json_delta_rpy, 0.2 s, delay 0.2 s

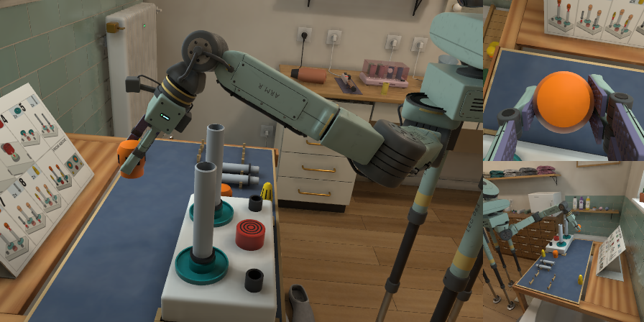R 882 254 245, 54 9 -84, 16 -99 0, 50. Base. Camera 671 929 603, 0 -89 -46, -100 -4 8

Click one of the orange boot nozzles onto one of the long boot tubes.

{"arm": {"position": {"x": -30.3, "y": -15.0, "z": 32.1}, "rotation": {"roll": 0.1, "pitch": -0.3, "yaw": 1.3}, "grip": 0.33}}
